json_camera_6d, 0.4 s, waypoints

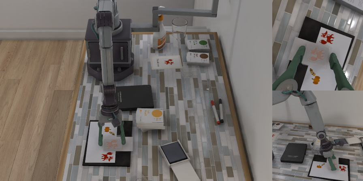R -93 195 1589, 4 93 36, -100 5 -4, 72. Camera 1229, -1 -75 -66
{"arm": {"position": [-0.093, 0.195, 1.589], "rotation": [0.054, 0.362, -0.931, -0.998, 0.054, -0.037], "gripper": 0.072}}

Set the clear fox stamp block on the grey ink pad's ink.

{"arm": {"position": [-0.092, 0.187, 1.582], "rotation": [0.054, 0.361, -0.931, -0.998, 0.053, -0.037], "gripper": 0.058}}
